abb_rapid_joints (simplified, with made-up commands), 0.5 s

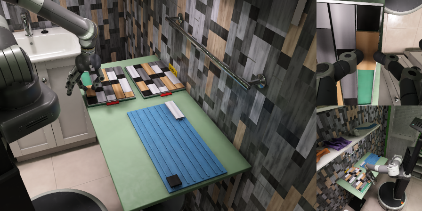R joints -80 63 -70 129 57 74 145, 418 159 58, -8 4 -100, -89 44 9, 17, tips 0 -22 176, 30 94 176, 0 18 179, -30 94 176. Torso joints 824. Base. Camera -162 -827 818, 58 53 -62, 70 -72 3
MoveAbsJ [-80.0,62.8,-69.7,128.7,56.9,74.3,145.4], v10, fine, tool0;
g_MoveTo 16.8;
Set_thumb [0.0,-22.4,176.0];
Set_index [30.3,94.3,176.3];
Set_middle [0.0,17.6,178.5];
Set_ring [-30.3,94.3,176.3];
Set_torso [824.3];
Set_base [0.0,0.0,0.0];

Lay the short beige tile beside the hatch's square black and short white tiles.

MoveAbsJ [-80.0,62.7,-69.6,128.6,56.9,74.4,145.4], v10, fine, tool0;
g_MoveTo 2.1;
Set_thumb [0.0,-9.7,171.1];
Set_middle [0.0,-0.4,170.7];
Set_ring [-30.3,94.2,176.3];
